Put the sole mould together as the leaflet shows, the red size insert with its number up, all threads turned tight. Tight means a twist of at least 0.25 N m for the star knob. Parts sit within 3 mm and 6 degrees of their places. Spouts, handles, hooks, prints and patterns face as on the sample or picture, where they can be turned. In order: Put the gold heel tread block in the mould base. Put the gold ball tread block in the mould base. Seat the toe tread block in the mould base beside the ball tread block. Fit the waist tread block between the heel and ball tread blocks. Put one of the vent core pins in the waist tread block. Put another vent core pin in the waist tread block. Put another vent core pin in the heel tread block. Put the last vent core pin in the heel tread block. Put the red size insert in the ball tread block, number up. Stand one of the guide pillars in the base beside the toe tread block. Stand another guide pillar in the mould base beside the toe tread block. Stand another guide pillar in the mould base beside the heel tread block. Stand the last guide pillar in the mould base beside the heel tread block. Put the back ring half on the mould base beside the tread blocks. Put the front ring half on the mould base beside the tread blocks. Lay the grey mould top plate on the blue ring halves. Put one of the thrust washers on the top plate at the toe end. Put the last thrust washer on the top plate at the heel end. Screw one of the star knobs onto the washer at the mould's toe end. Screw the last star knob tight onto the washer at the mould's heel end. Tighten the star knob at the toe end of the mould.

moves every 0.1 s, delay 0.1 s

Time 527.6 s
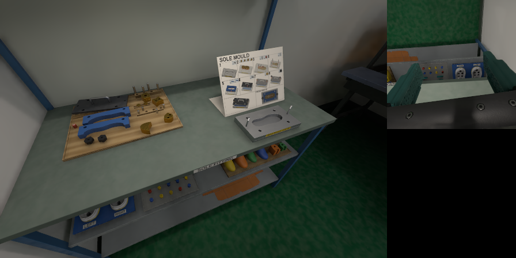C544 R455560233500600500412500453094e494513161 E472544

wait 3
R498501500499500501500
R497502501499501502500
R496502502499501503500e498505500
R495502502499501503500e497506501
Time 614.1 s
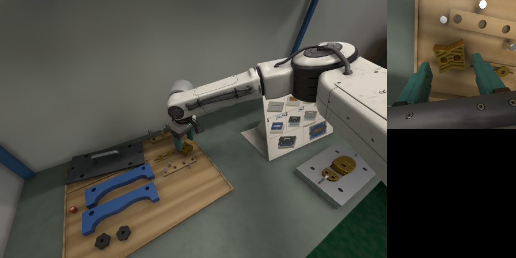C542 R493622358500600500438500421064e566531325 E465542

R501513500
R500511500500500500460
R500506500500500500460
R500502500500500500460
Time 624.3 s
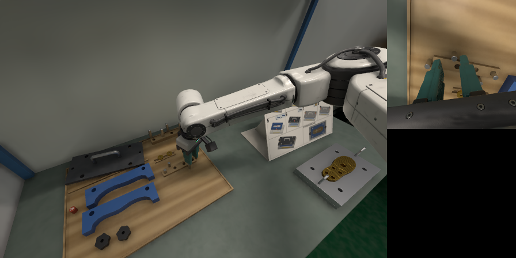C542 R500618336500600500438500421027e581533322 E465542

hold
R501499500
hold
hold
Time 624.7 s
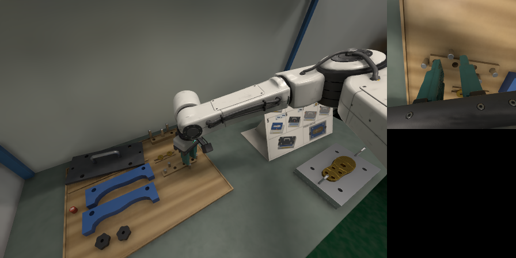C542 R498619336500600500436500423027e579534323 E465542

hold
hold
R501499500
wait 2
R500500500
R500501500
R500507500
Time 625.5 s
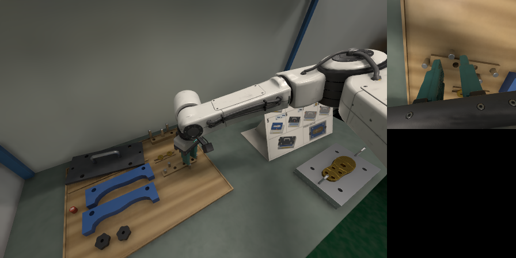C542 R499619336500600500436500423027e580533323 E465542

R500514500e499506500
R500517500
R500516500
R500514500
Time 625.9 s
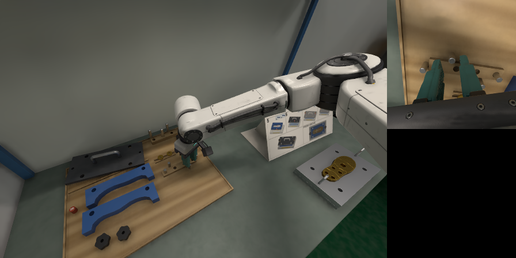C542 R499624336500600500436500423027e579536323 E465542

R500512499500500500473
R500507499
hold
hold
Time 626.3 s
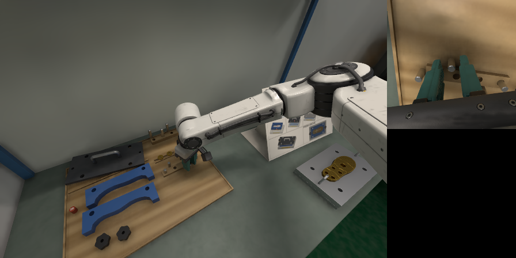C542 R499629336500600500436500423027e578540323 E465542

hold
hold
hold
hold
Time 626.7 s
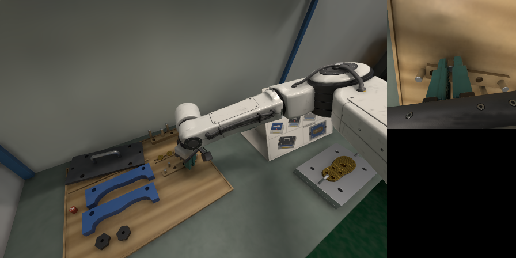C542 R499629336500600500436500423010e578540323 E465542

R500498500
R500492500
R502484500
R512481499
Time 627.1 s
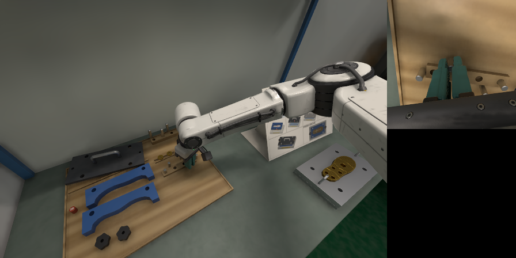C542 R499627336500600500436500423010e578539323 E465542

R526482498500501500500e525484494
R542486497e539482489
R554491496500501500500e550485483
R561496495499502500500
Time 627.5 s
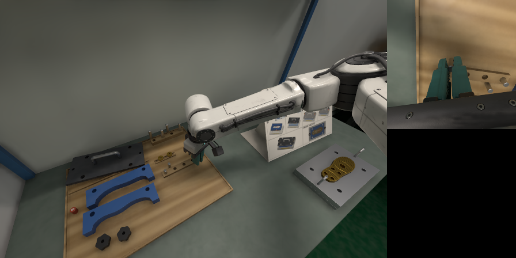C542 R509621336500600500436500423010e589533320 E465542

R562497496
R562499496500501500500e550489469
R562498496500502500500e545486467
R563498495
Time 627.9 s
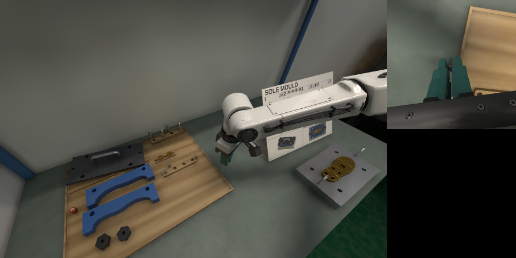C542 R536619334499600500434500425010e612528308 E465542

R562498495500501499500
R562499495500502499500
R562499495e533487459
R563498496500501500500e528486459
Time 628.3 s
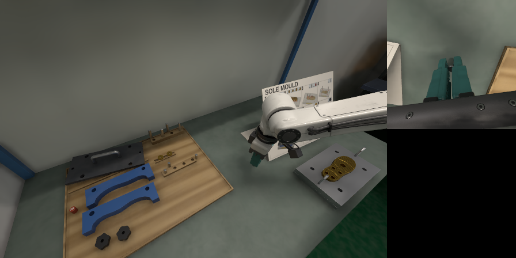C542 R562618332500600500432500427010e630523292 E465542

R562498496500502500500e524486460
R562497496
R562495496500501499500
R562494496500502499500
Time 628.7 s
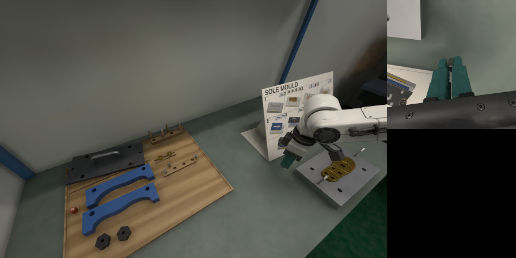C542 R589618330500600500431500428010e641518274 E465542

R562492496
R561490496500502500500e508488470
R559489496e506489473
R553494496500501500500e505497479
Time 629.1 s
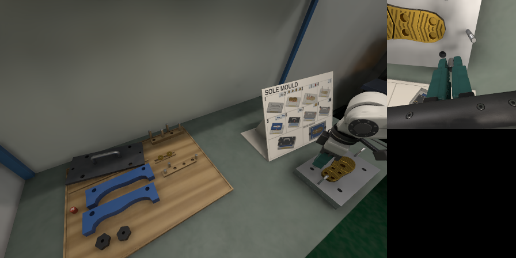C542 R616615328500600500429500430010e646514259 E465542

R543502497e504503487
R527510498500501499500e503507494
R514513499e502509500
R505509500e501506501
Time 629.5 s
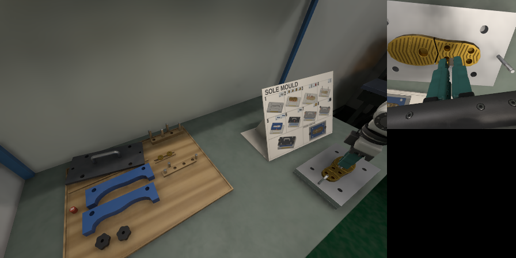C542 R635616327500600500428500431010e648515253 E465542

hold
hold
hold
hold
R502504497
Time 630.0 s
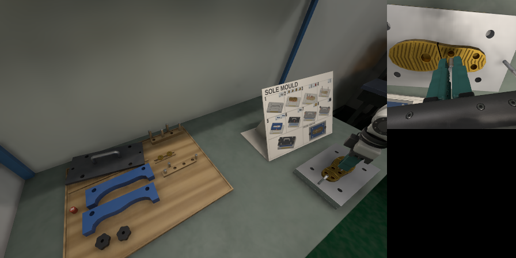C542 R636617327500600500428500431010e648515253 E465542

R504508495
R503508496
R501507499
R500508500
